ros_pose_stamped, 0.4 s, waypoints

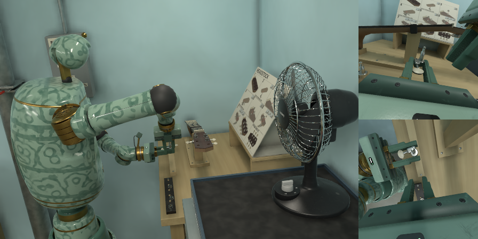R 441 -46 125, 6 25 -97, 97 -24 0, 22. L 465 28 93, 97 -23 2, -23 -97 0, 24. Base. Camera 123 -1350 735, 26 91 -33, 95 -30 -9
right_pose: {position: {x: 0.4414, y: -0.0460, z: 0.1252}, orientation: {x: -0.780, y: -0.612, z: -0.101, w: 0.079}}
right_gripper: {position: 0.0219}
left_pose: {position: {x: 0.4646, y: 0.0277, z: 0.0925}, orientation: {x: 0.697, y: -0.083, z: 0.708, w: 0.082}}
left_gripper: {position: 0.0240}
base: {forward: 0.0000, left: 0.0000, turn_left: 0.000}

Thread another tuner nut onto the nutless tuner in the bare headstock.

right_pose: {position: {x: 0.4087, y: -0.1365, z: 0.0927}, orientation: {x: -0.785, y: -0.619, z: -0.010, w: 0.010}}
left_pose: {position: {x: 0.4648, y: 0.0282, z: 0.0928}, orientation: {x: 0.696, y: -0.088, z: 0.708, w: 0.087}}
left_gripper: {position: 0.0004}
base: {forward: 0.0003, left: 0.0001, turn_left: 0.000}
